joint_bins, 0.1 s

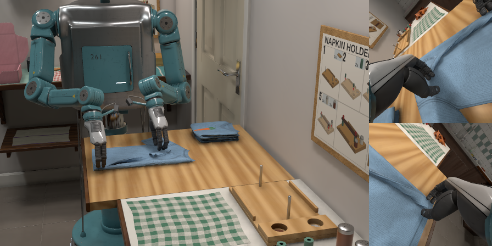R joints 44 6 -52 81 10 -76 44, 538 -20 27, -5 -1 -100, 99 12 -5, 29, tips 15 25 124, 21 69 125, 4 68 125. L joints 7 12 -25 120 -14 -93 45, 411 181 26, -4 -2 -100, -93 -36 5, 28, tips 15 -25 124, 21 -68 125, 4 -69 125. Torso joints 346. Base. Camera 2045 106 684, -94 10 -33, 11 99 -1

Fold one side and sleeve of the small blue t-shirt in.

128 128 128 128 128 128 128 76 128 128 128 128 128 128 128 128 128 128 128 128 128 128 128 128 76 128 128 128 128 128 128 128 128 128 128 128 128 128
